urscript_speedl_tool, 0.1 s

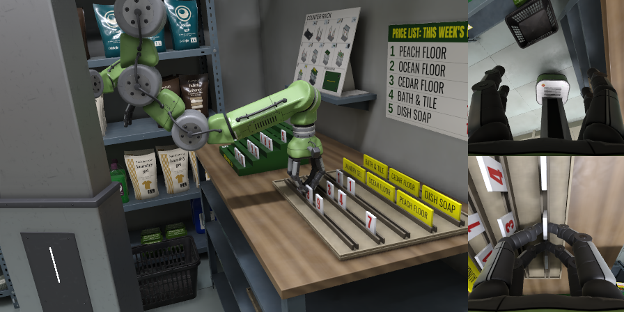R 165 440 1025, 0 100 0, -97 0 -22, 2, tips 19 -10 146, 18 8 147, -18 5 146, -18 -7 146. L -410 336 1594, 0 100 0, 98 0 -19, 126, tips 18 74 147, 18 -74 147, -18 -74 147, -18 74 147. Base. Camera 503, -3 31 95, 100 9 0

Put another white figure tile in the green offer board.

speedl(in_tool([0.001, -0.002, -0.024, 0.00, 0.00, 0.00]), a=5) # right
rq_move(255) # right
set_thumb([0.000, 0.000, 0.000]) # right
set_index([0.000, 0.000, 0.000]) # right
set_middle([0.000, 0.000, 0.000]) # right
set_ring([0.000, 0.000, 0.000]) # right
speedl(in_tool([0.000, 0.000, 0.000, 0.00, 0.00, 0.00]), a=5) # left
rq_move(0) # left
set_thumb([0.000, 0.000, 0.000]) # left
set_index([0.000, 0.000, 0.000]) # left
set_middle([0.000, 0.000, 0.000]) # left
set_ring([0.000, 0.000, 0.000]) # left
set_base([0.000, 0.000, 0.00])
